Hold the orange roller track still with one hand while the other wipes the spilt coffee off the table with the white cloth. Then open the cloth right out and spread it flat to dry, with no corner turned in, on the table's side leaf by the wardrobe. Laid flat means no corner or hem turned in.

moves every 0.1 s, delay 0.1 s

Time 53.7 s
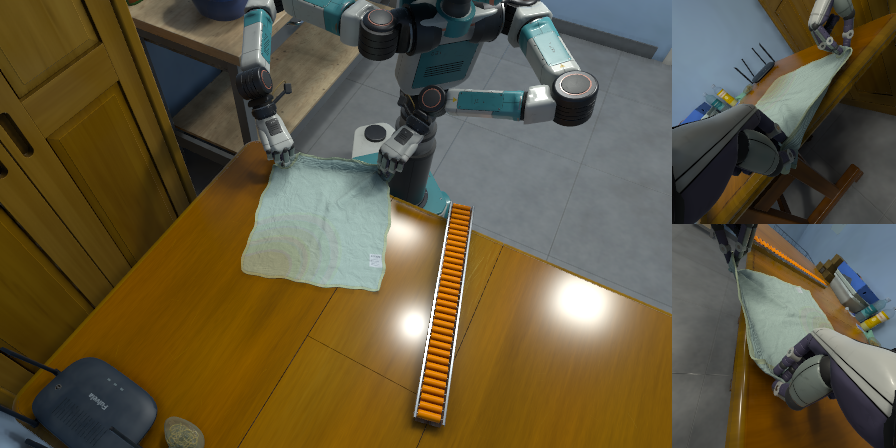C555 R468751476500600500549500413027t509515624i523556621m505559623r492529564l483531556e459684574 L536751465485598485572521566000t518454622i524442622m506451623r492471564l483469556e640691466

Rt497484498i499500500m500507499
Ri499500500m500507499
Rt500497498m500508500
Rt500502498m500507500
hold
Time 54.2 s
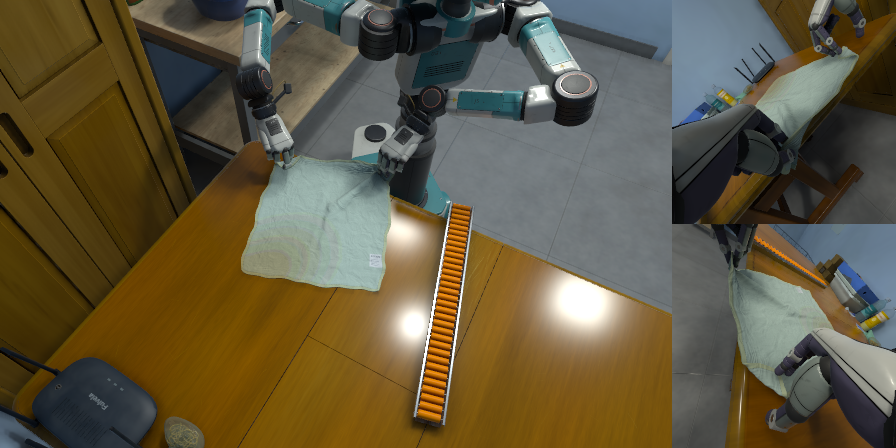C555 R468751476500600500549500413045t506503622i521556621m504570623r492529564l483531556e459684574 L536751465485598485572521566000t518454622i524442622m506451623r492471564l483469556e640691466

hold
hold
hold
R500488499
R500477496
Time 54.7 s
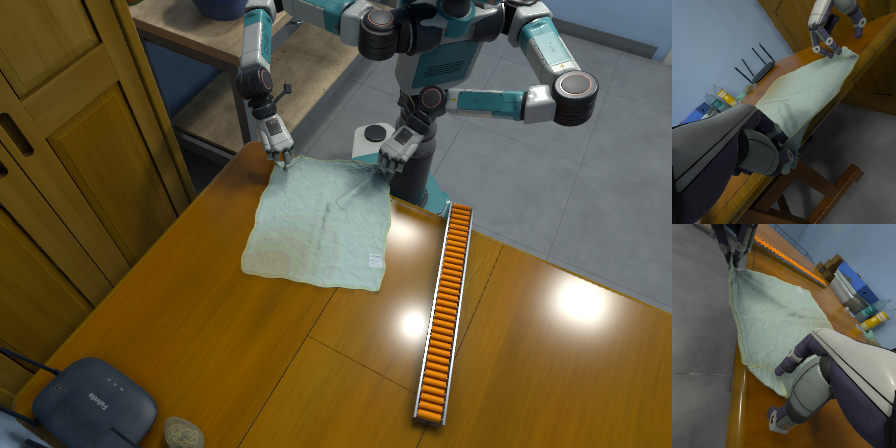C555 R468749475500600500549500413045t506504621i521556621m504572623r492529564l483531556e460684574 L536751465485598485572521566000t518454622i524442622m506451623r492471564l483469556e640691466

R499477487500505500500
R497484477500510500500
R495492470500514500500
R494498465500516500500e486488471
R495501463499517501500e486490468
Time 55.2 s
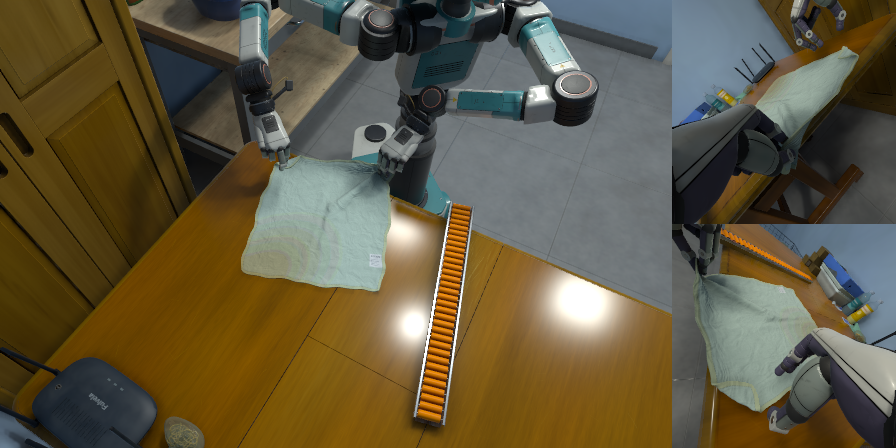C555 R466741462500600500530500405045t506504621i521556621m504572623r492529564l483531556e454677564 L536751465484598485572521566000t518454622i524442622m506451623r492471564l483469556e640690466

R494501462499517501500
R494500463499517500500
R494500463500518500500
R494500463500518500500e490506466
R494501463499518500500
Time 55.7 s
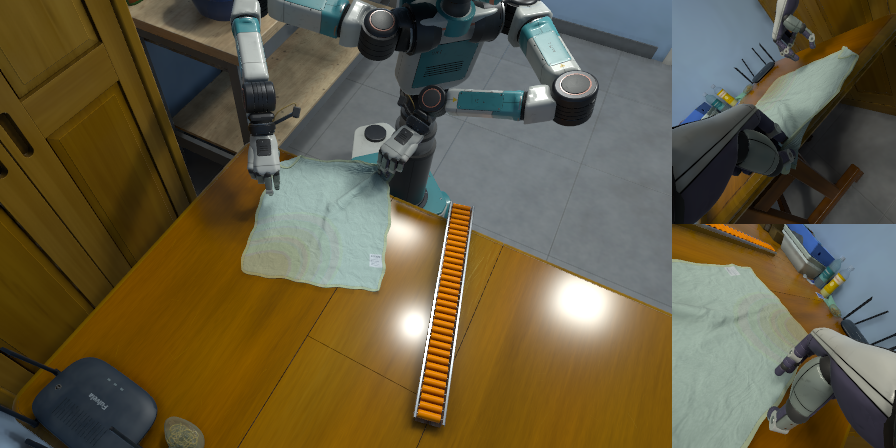C555 R462742443500600500501500400045t506504621i521556621m504572623r492529564l483531556e448675544 L536751465485598485572521566000t518454622i524442622m506451623r492471564l483469556e640690466

R493500463499517501500
R494501463500517501500
R494500463500518501500
R494500463500518500500
R494500463499517500500
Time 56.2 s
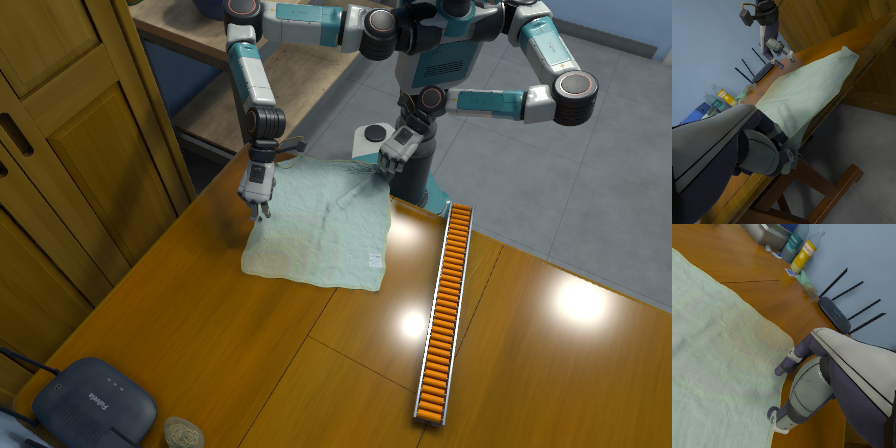C555 R458742420500600500465500406045t506504621i521556621m504572623r492529564l483531556e445680522 L536751465485598485572521566000t518454622i524442622m506451623r492471564l483469556e640690466

R494501464499517501500
R494501464500517501500
R494502465500516501500
R496507473500513501500
R497514484499508500500
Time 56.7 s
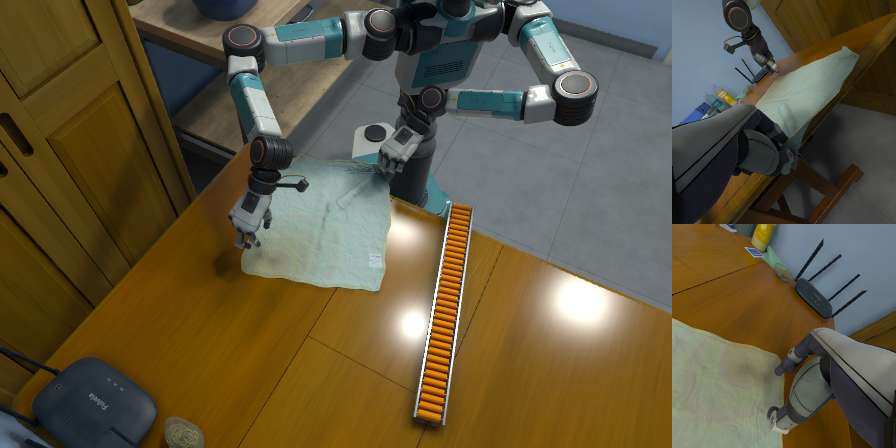C555 R455744402499600500440500420045t506504621i521556621m504572623r492529564l483531556e448687501 L536751465485598485572521567000t518454622i524442622m506451623r492471564l483469556e640690466

R498517493499503500500
R500518499
R501517500
R500513501
R500506501
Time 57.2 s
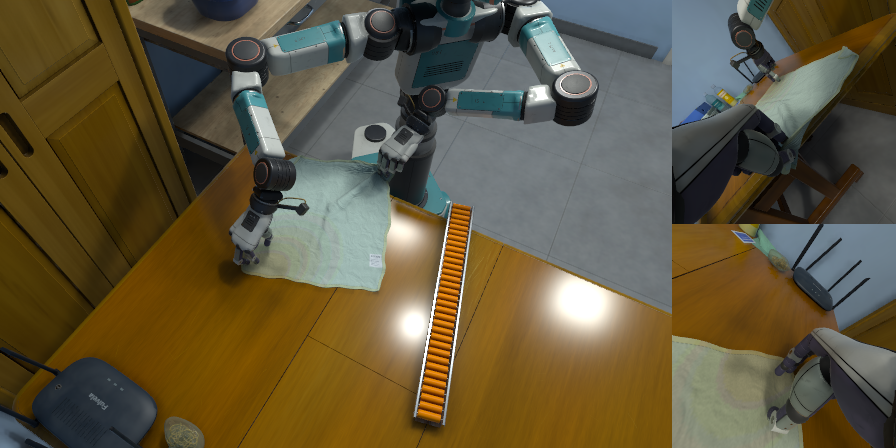C555 R454753399499600499436499423045t506504621i521556621m504572622r492529564l483531556e449689498 L536751465485598485572521566000t518454622i524442622m506451623r492471564l483469556e640690466

hold
hold
R496504499501501500500 L497500496
R490504498501502500500 L494501492500501501500
R484504496501503500500 L490501489499502502500
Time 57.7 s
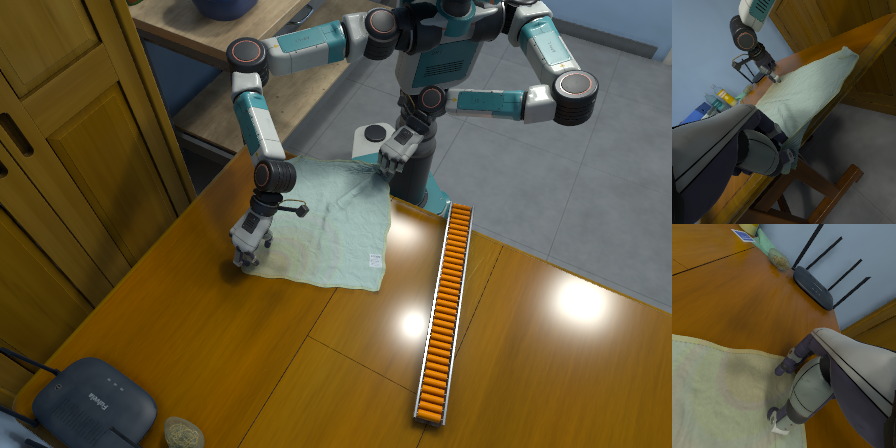C555 R453753398499600500435499424046t507502621i521556621m505570621r492529564l483531556e450689497 L535751463484598485572522566000t518454622i524442622m506451623r492471564l483469556e639691466

R479504495500503500500 L487500487497503503500
R475504493500503500500 L484500485496503504500e497514500
R473503492500503501500 L482500483496503505500e497523501
R472503492500503501500 L481500481496503505500e497527502
R471503492500503500500 L481500482496504505500e496527503
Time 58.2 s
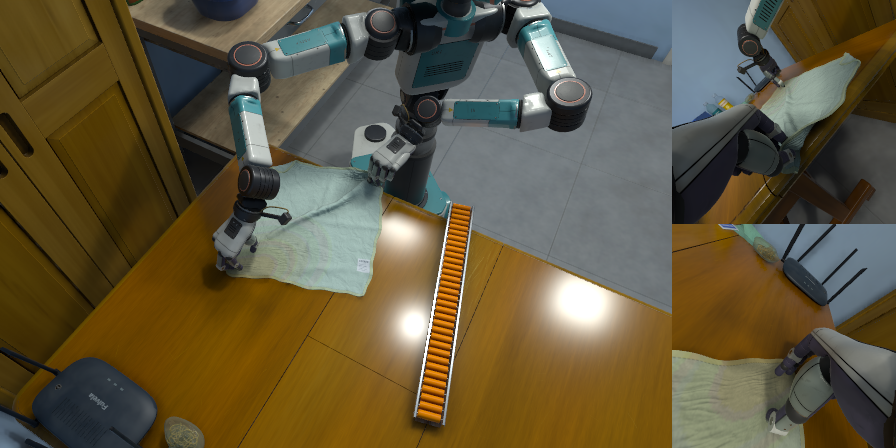C555 R442753395499600500431500428045t507502621i521556621m505568621r492529564l483531556e451691494 L527751455476595481573530561000t518454622i524442622m506451623r492471564l483469556e637700467

R471503492500503500500 L481500483496503505500e494528504
R471503491499503501500 L481500482496503505500e492528505
R471503491499503501500 L480500483496503505500e490527506
R471503492500503500500 L479500483496503505500e488526507
R472504492500503501500 L479501484496502505500e487526507
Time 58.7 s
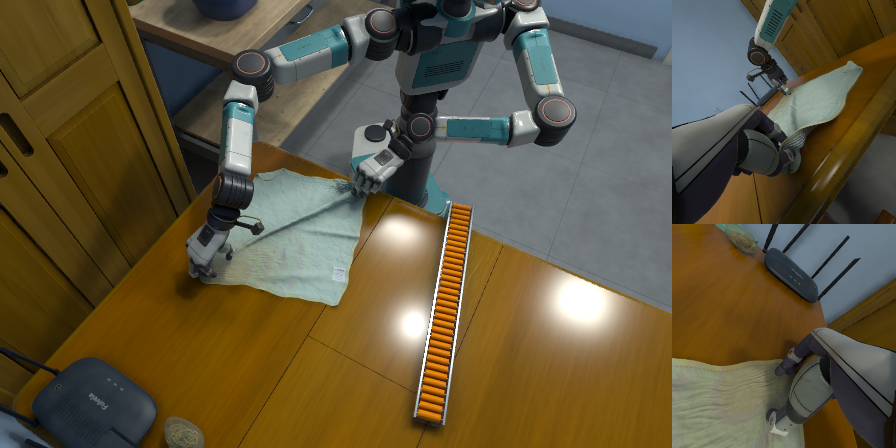C555 R425753390500600500426500432045t507502621i521556621m505568621r492529564l483531556e454693488 L514751444466591476573542553000t518454622i524442622m506451623r492471564l483469556e632714470

R473503492500502501500 L480501485496502506500e486523507
R474503492500502501500 L481500486496502505500e487516505
R476503493 L483500487497502504500
R482503495499501501500 L487500491498501503500
R487503496 L491500494498501503500
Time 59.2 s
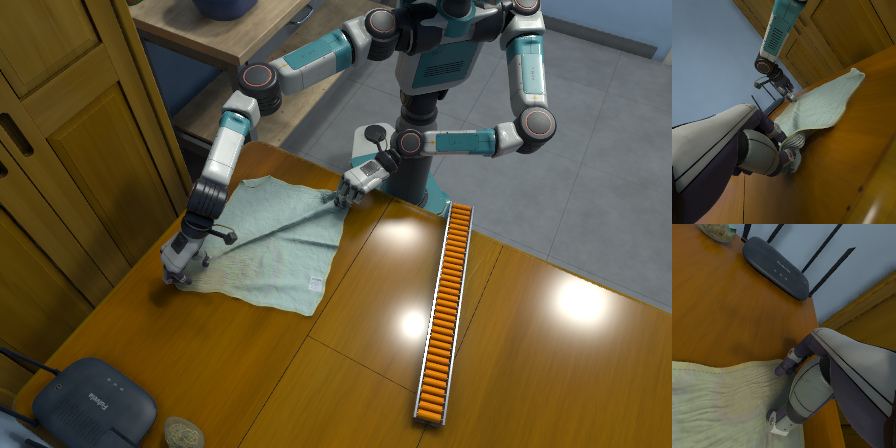C555 R414753386500600500424500435045t506502621i521556621m505568621r492529564l483531556e458696480 L505751437458586472571551548000t518454622i524442622m506451623r492471564l483469556e625722472

R492503498 L495500497
hold
L499500500
R498504500500500500500
hold
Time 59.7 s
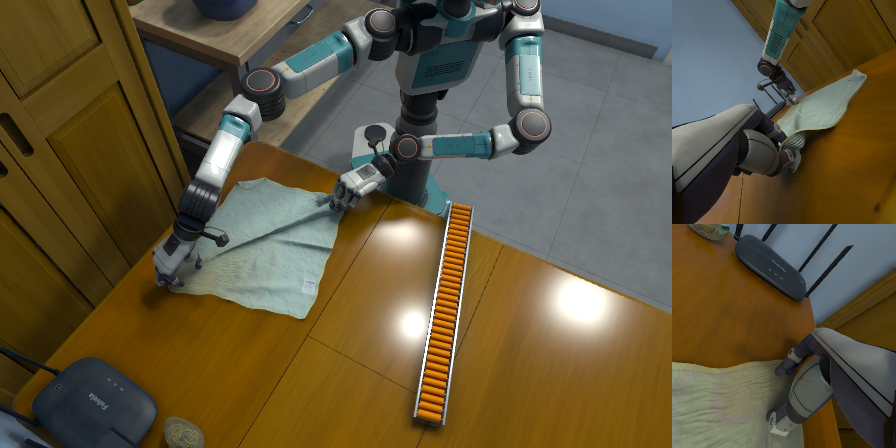C555 R412753385500600500424500435045t507502621i521556621m505568621r492529564l483531556e460696478 L503751436456585471571553547000t518454622i524442622m506451623r492471564l483469556e624722472

hold
hold
hold
hold
L499501499
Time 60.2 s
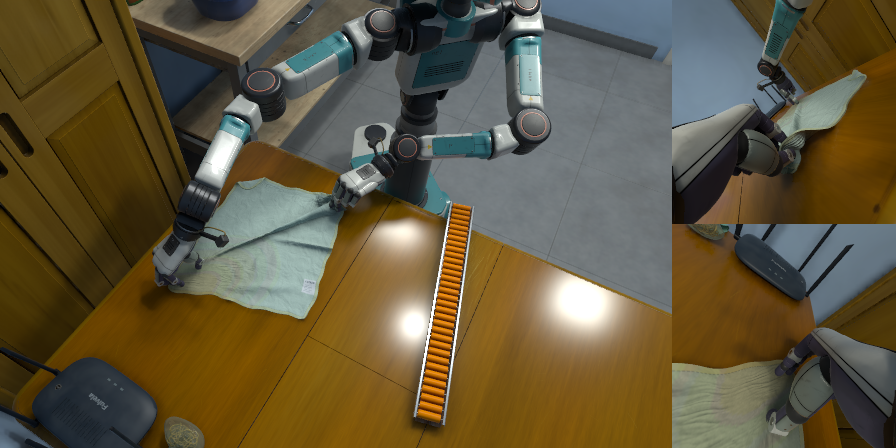C555 R412753385500600500424500435045t506502621i521556621m505568621r492529564l483531556e460696478 L503751436456585471571553547000t518454622i524442622m506451623r492471564l483469556e624722472

hold
L499501500
hold
hold
hold
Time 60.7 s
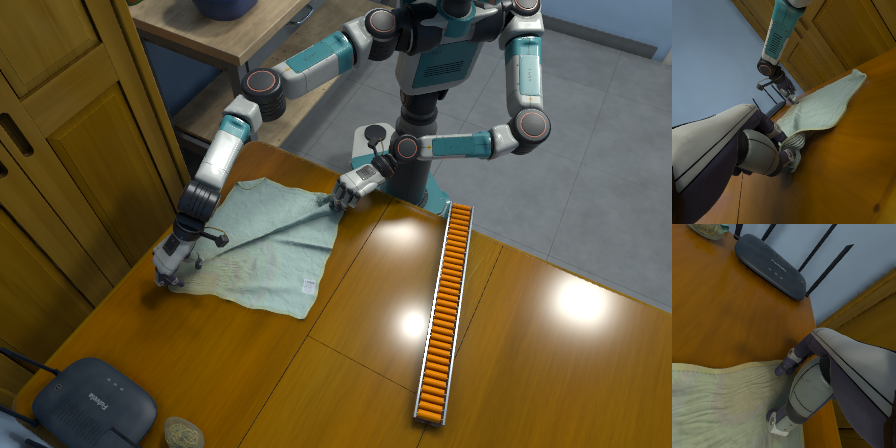C555 R412753385500600500424500435045t506502621i521556621m505568621r492529564l483531556e460696478 L503751436456585471571553547000t518454622i524442622m506451623r492471564l483469556e623723472

R498492501
R500481500e497490504
R510476498499496501500
R522479497500491500500
R524489496500490500500
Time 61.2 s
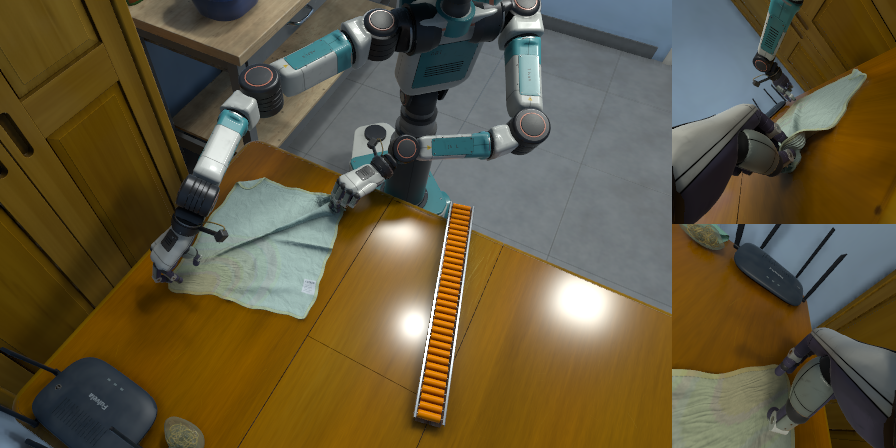C555 R416745384499600500428500431045t506504621i521556621m504572622r492529564l483531556e457693481 L503751436456585471571553547000t518454622i524442622m506451623r492471564l483469556e623723472

R514497497
hold
hold
R511499499500496500500
R524499497501491500500
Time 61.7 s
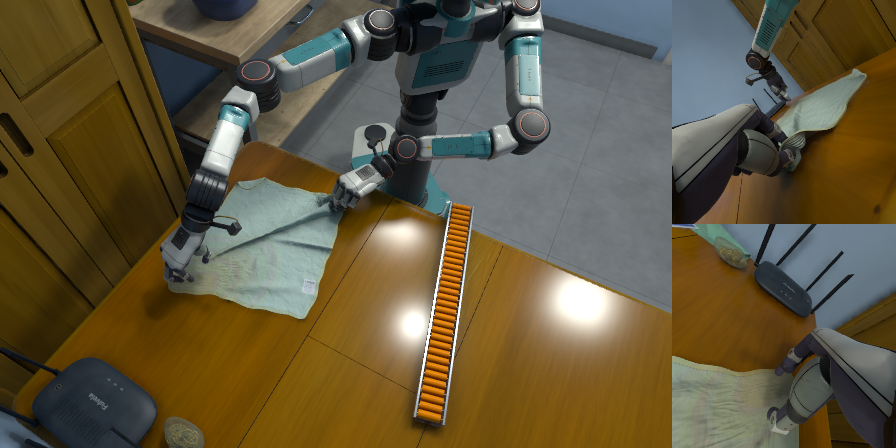C555 R420744383499600500432499427045t506504621i521556621m504572622r492529564l483531556e456692482 L503751436456585471571553547000t518454622i524442622m506451623r492471564l483469556e623723472

R534499495501488499500
R540499494501485499500
R543498494502484499500
R544499493502484499500
R545500493501483499500
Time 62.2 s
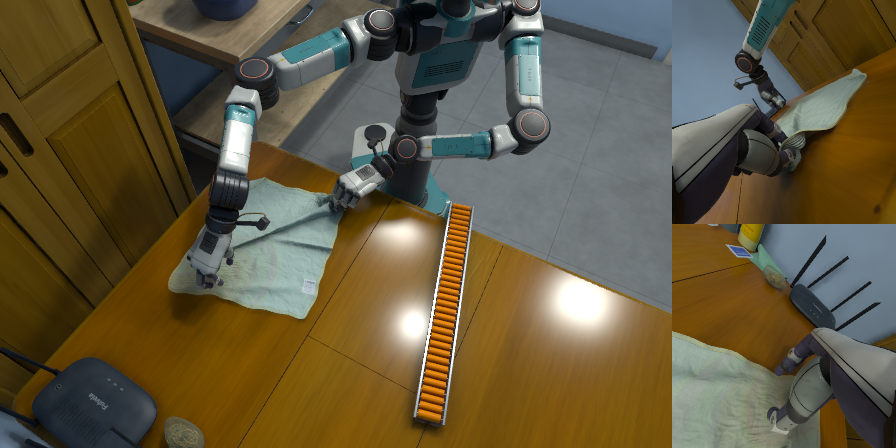C555 R441744380500600502453502412045t506504621i521556621m504572622r492529564l483531556e456692483 L503751436456585471571553547000t518454622i524442622m506451623r492471564l483469556e623723472

R545499493501483499500
R545498493502484499500
R545499493502484499500
R544499494502484499500
R543500494502484499500e509499487
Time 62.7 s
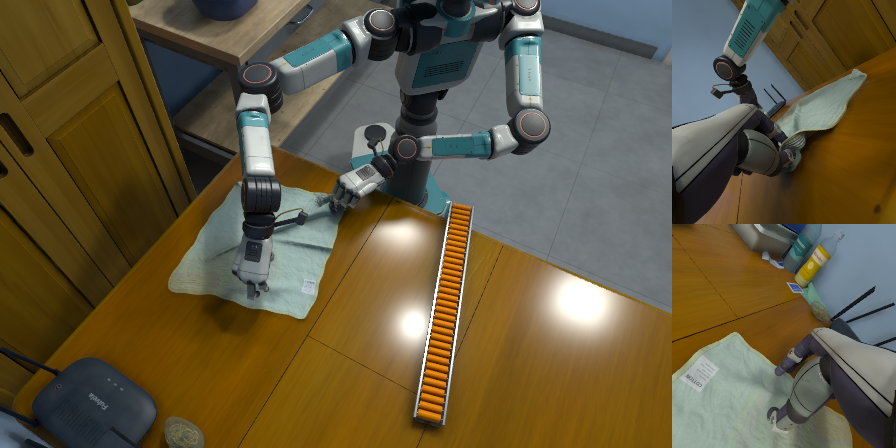C555 R469744375500600506487506401045t506504621i521556621m504572622r492529564l483531556e459694478 L503751436456585471571553547000t518454622i524442622m506451623r492471564l483469556e623723472

R535504495501487499500
R525509496500491499500
R513515498500495499500
R504518500
R500516501
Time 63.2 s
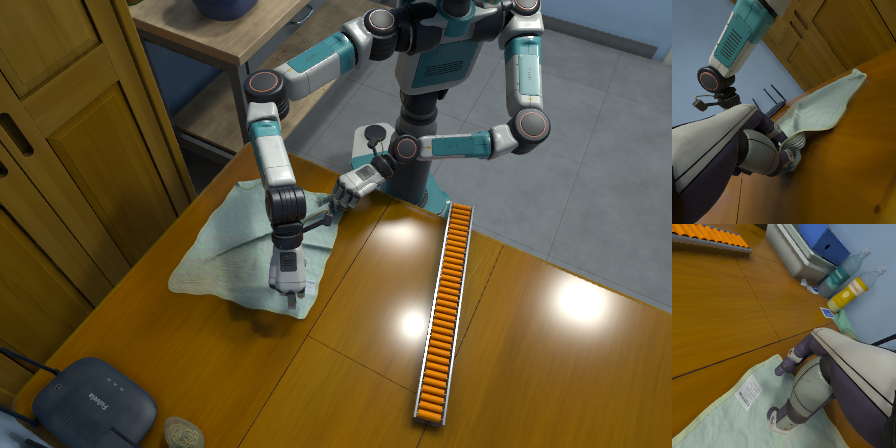C555 R480750373500600507502507400045t506504621i521556621m504572622r492529564l483531556e462695474 L503751436456585471571553547000t518454622i524442622m506451623r492471564l483469556e623722472

R499513500
R499506494
R498503489501501500500
R497503486
R497502486500501500500
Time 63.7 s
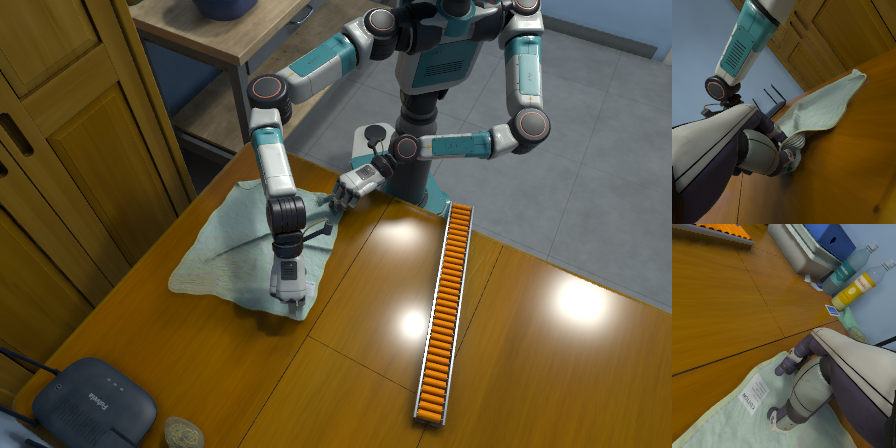C555 R479753369500600507501507400043t506504621i521556621m505567621r492529564l483531556e465697470 L503751436456585471571553547000t518454622i524442622m506451623r492471564l483469556e623722472

R497502486500502500500
R497502485
R497502485
R497500487500501500500
R499494492
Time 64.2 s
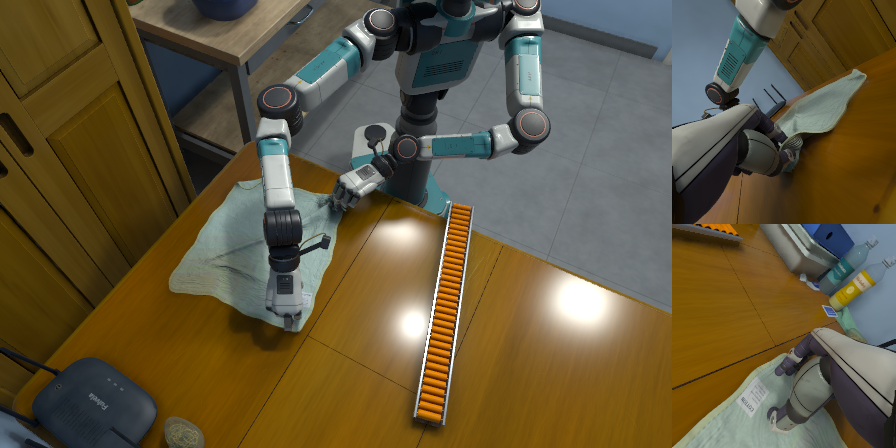C555 R478753361500600507499507400043t506504621i521556621m504567621r492529564l483531556e472698464 L503751436456585471571553547000t518454622i524442622m506451623r492471564l483469556e623723472

R500487498
R500482500
R499483500
R500490500
hold
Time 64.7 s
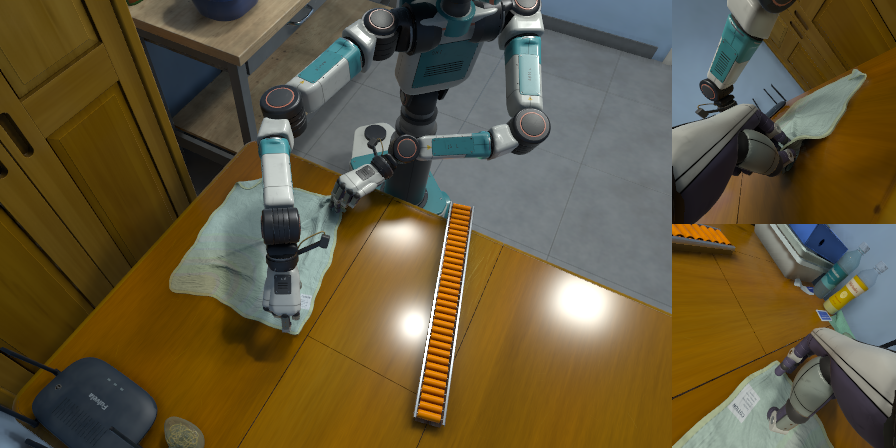C555 R478746360500600507499507400045t506504621i521556621m504572622r492529564l483531556e472696463 L503751436456585471571553547000t518454622i524442622m506451623r492471564l483469556e623722472

R500499501
hold
R499499502 Lt503466478m497519488
R496499512500499500500 L502499501501500498500t501477486i498511496m499510493r499500502l500500502
R492499525500498500500 L503498502502500496500t498501497i499498500m500491500r499499506l500499509e501495498
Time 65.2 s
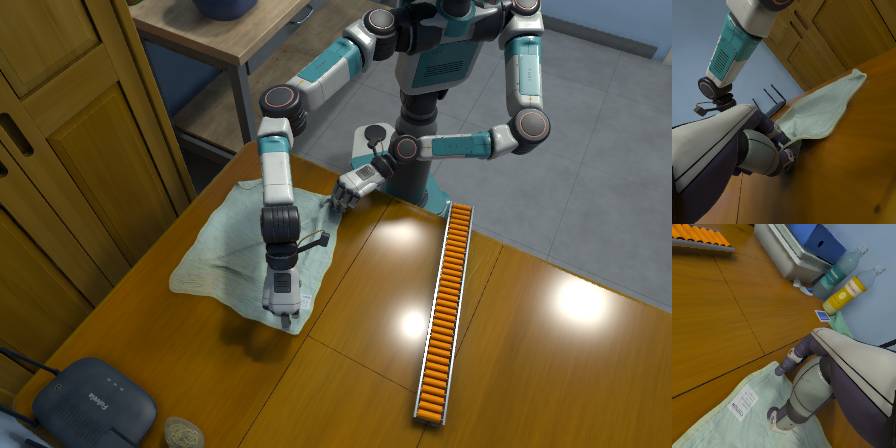C555 R477746361500600507499507400045t506504621i521556621m504572622r492529564l483531556e470696465 L503751436456585471571552547000t519454622i524442622m506451623r492471564l483469556e624722472

R487498537501497500500 L503498503503500496500t496520501i501489501m501482500r500500509l500500510
R485498544501497500500 L504498503503501496500t496523501i501488501m502481500r500498510l500499511e501495498
R484497547501497500500 L504498502502501496500t496523501i500490501m501481499
R484498548501496500500 L504498502502500496500t499509500i500496500m500492499r499498504l500498505
R484498548501496500500 L504499502503500495500m500497500l500499502
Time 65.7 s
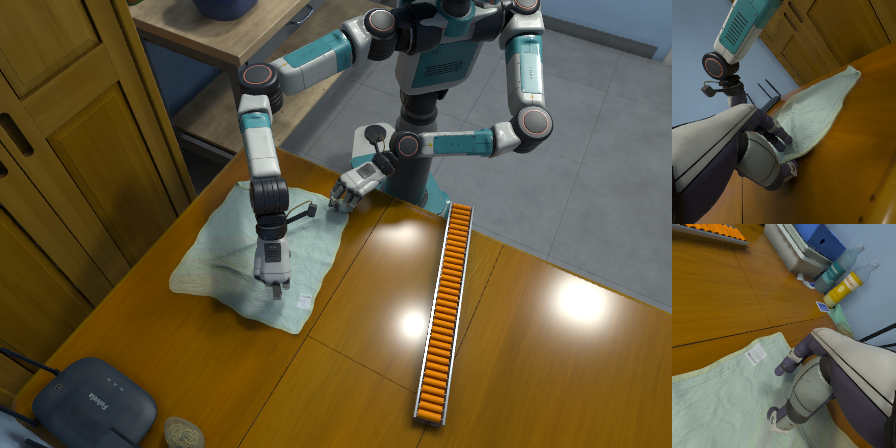C555 R470745384499600508504508400045t506504621i521556621m504572622r492529564l483531556e454692487 L505751437463590476575544549029t515474621i524430623m507430622r492469577l482469568e624718471

R484498548501496499500 L505499502504501494500m500501501l500499502
R484498548501496499500 L506499502505501492500e498486495
R484498548501496500500e487487544 L507499503506502490500m500501500e496490496
R483498547501496500500e490489544 L507499504507502490500t500499500e496486496
R483497547501497499500e493489545 L508500504507502490500
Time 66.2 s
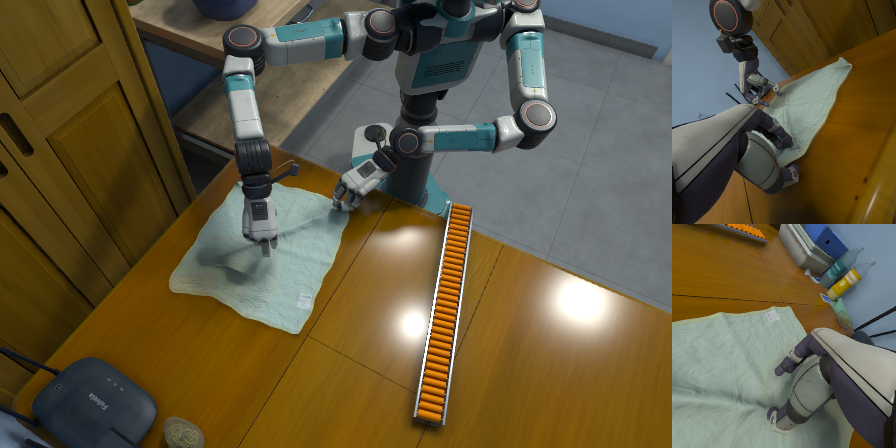C555 R460744413498600508512508401045t506504621i521556621m504572622r492529564l483531556e446684513 L510751439478597487582526551031t515476622i524430623m506430623r491468578l482468570e622711468

R484497548501497499500 L510500505506502490500
R484499548501496500500 L511500505505502490500
R484499547502496500500 L512500506506502490500
R484498546502496500500 L511499506506502491500
R485498543501496500500 L509494505504501493500
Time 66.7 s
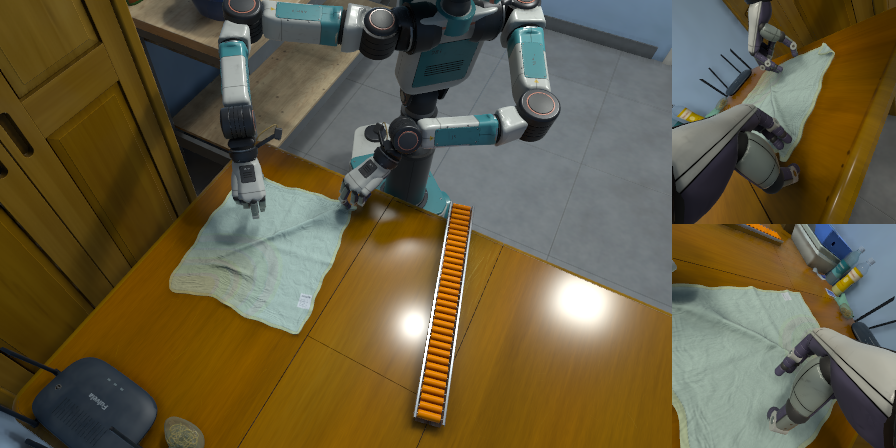C555 R452744439498599510519510402045t506504621i521556621m504572622r492529564l483531556e446677538 L516751443496600498587504549030t515475622i524430623m506430623r491468578l482468570e621702467

R487500538500497500500 L507488503503501494500
R491506526e505503522 L506485502503500495500
R496512514501499500500 L505485502502500496500
R498515505 L502490501501500498500
R499515502
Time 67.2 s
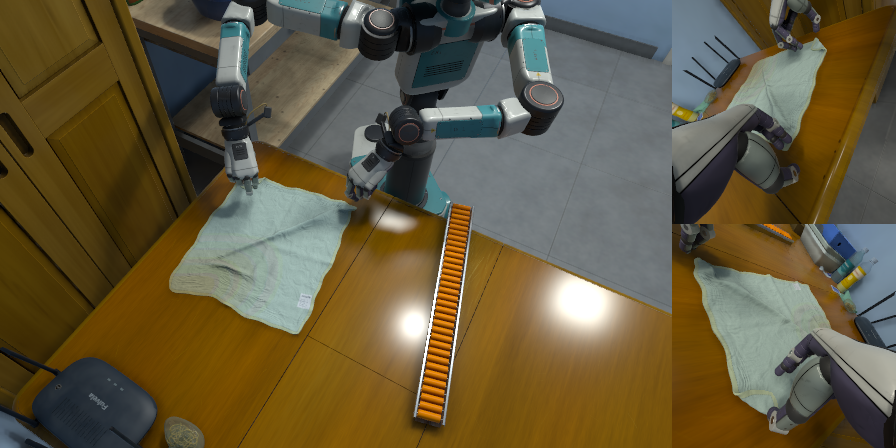C555 R448748452497599510522511403045t506504621i521556621m504572622r492529564l483531556e448678548 L519745444505600502587495548030t515475622i524430623m506430623r491468578l482468570e620696466

R499512506501501500500
R498508511
R496503516501502500500
R495500518501502500500
R495499519501502500500
